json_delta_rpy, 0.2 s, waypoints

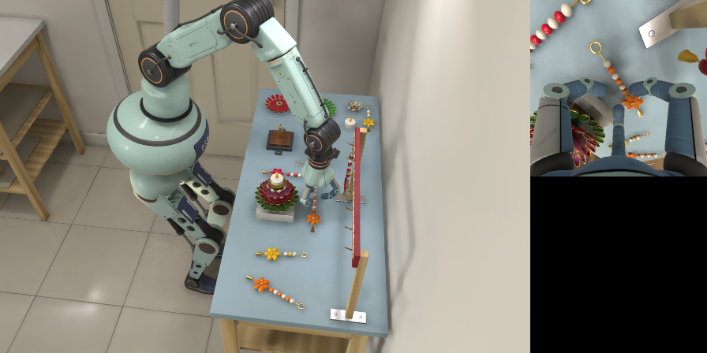R 465 -204 42, -1 1 -100, 55 -84 -1, 33, tips 0 -25 133, 21 12 133, -21 12 133. Base. Camera 507 -1154 1145, -14 67 -73, 98 19 -1

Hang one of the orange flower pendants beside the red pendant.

{"arm": {"position": {"x": -2.4, "y": -3.5, "z": -17.0}, "rotation": {"roll": -0.1, "pitch": -0.1, "yaw": 0.0}, "thumb": {"thumb_x": 0.0, "thumb_y": 0.1, "thumb_z": 0.0}, "index": {"index_x": -0.4, "index_y": 0.4, "index_z": -0.1}, "middle": {"middle_x": 0.0, "middle_y": 0.1, "middle_z": -0.1}}}
